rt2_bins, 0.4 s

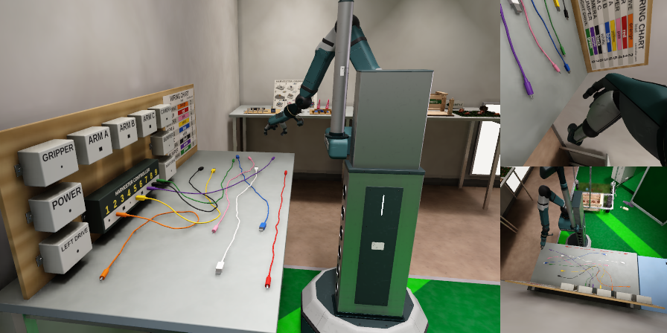R 300 435 120, 53 12 -84, -11 99 7, 43, tips 15 8 119, 15 89 125, 6 43 74. Base. Camera -1382 338 491, 94 12 -31, 13 -99 -1

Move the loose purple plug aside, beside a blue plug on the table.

0 116 126 112 128 128 134 203 129 137 123 129 115 118 128 128 128 128 128 128
